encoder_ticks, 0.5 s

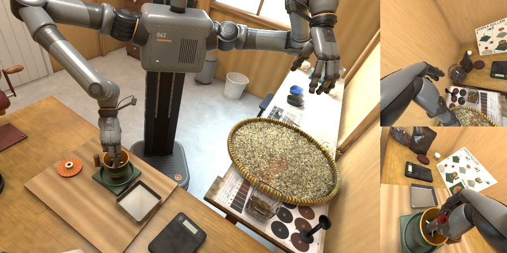R joints 84 95 -105 130 -135 42 -105, 450 -241 901, 0 1 -100, 100 3 1, 18, tips 16 30 123, 25 63 124, 6 66 125, -14 43 56. L joints 55 86 -12 117 86 -97 43, 524 306 1281, 0 0 -100, -100 0 0, 96, tips 17 13 122, 29 -106 123, 6 -107 125, -18 -107 121. Torso joints 668. Base. Camera 1018 -179 1557, -71 25 -66, 19 97 16
3007,3132,849,3528,512,2526,852,18,16,30,123,25,63,124,6,66,125,-14,43,56,2669,3025,1911,3381,3023,949,2539,96,17,13,122,29,-106,123,6,-107,125,-18,-107,121,668,0,0,2048

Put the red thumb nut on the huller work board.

3048,3060,862,3437,572,2659,998,3,18,51,116,24,52,121,6,53,120,-13,43,57,2671,3022,1907,3379,3021,950,2538,96,17,13,122,29,-106,123,6,-107,125,-18,-107,121,668,0,0,2048
